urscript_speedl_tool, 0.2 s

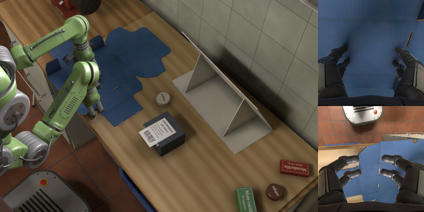R -280 1247 884, -12 98 16, -61 -20 76, 47, tips 19 -32 131, 18 31 131, -18 31 131, -18 -32 131. L -310 1273 1092, 1 100 0, -62 0 78, 113, tips 18 65 146, 18 -64 146, -18 -64 147, -18 65 146. Base. Camera 1298, 0 82 58, 100 0 0

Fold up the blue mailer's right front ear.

speedl(in_tool([0.002, -0.081, 0.002, 0.00, 0.00, 0.00]), a=5) # right
rq_move(175) # right
set_thumb([0.000, 0.000, 0.000]) # right
set_index([0.000, 0.000, 0.000]) # right
set_middle([0.000, 0.000, 0.000]) # right
set_ring([0.000, 0.005, -0.005]) # right
speedl(in_tool([0.000, 0.005, 0.001, 0.00, 0.00, 0.00]), a=5) # left
rq_move(58) # left
set_thumb([0.000, 0.000, 0.000]) # left
set_index([0.000, 0.000, 0.000]) # left
set_middle([0.000, 0.000, 0.000]) # left
set_ring([0.000, 0.000, 0.000]) # left
set_base([0.000, 0.001, 0.00])
